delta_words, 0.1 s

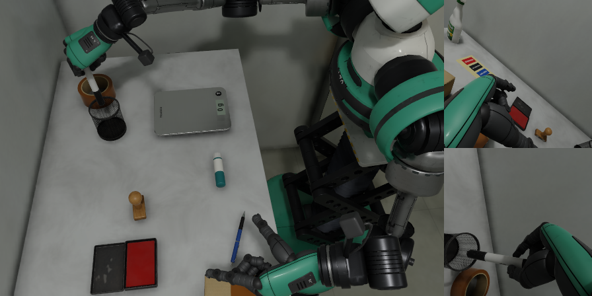R -326 624 679, -34 85 41, -76 0 -65, 5, tips 16 31 124, 16 59 125, 7 44 65, -10 42 58, -22 42 52. L 26 585 220, -68 37 63, 65 -9 75, 72, tips 15 12 123, 15 -106 124, 6 -43 74, -10 -40 66, -21 -39 60. Camera 841, 0 81 58, 100 -1 0

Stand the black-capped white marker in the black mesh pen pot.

R right 1 down 41 near 1 tipaway 0 close 5t501506499i501493498m500500500r500501500l500500500 L right 0 close 1t500500500i500500500m500500500r500500500l500500500
